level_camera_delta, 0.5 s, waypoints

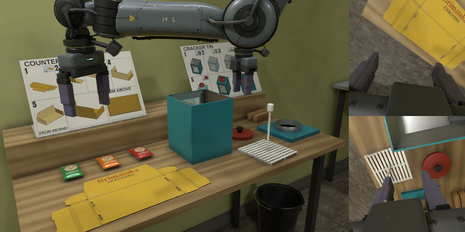R 242 260 1069, 0 100 0, -47 -1 88, 50. L -209 186 667, 0 100 0, 53 0 85, 94. Base. Camera 1320, -1 31 95, 100 3 0

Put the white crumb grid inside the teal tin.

R601519462500500500500 L501500500 B500500500
